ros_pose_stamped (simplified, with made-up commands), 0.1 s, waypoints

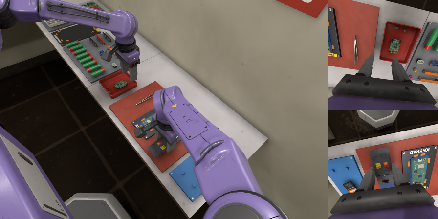R 455 -77 822, 0 0 -100, 9 100 0, 47. L 548 224 864, 0 0 -100, 9 100 0, 50. Base. Camera 215 -264 1406, 46 39 -80, 71 -70 6
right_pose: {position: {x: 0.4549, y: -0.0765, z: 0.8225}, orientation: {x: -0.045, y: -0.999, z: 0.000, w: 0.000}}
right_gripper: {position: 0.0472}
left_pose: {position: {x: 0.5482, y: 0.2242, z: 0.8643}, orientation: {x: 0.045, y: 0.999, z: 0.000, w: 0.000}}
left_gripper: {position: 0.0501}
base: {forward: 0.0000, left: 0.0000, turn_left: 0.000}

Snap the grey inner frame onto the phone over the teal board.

right_pose: {position: {x: 0.4732, y: -0.0399, z: 0.8473}, orientation: {x: -0.042, y: -0.999, z: -0.001, w: 0.001}}
right_gripper: {position: 0.0397}
left_pose: {position: {x: 0.5477, y: 0.2245, z: 0.8639}, orientation: {x: 0.040, y: 0.999, z: -0.003, w: 0.001}}
base: {forward: 0.0003, left: 0.0000, turn_left: 0.001}
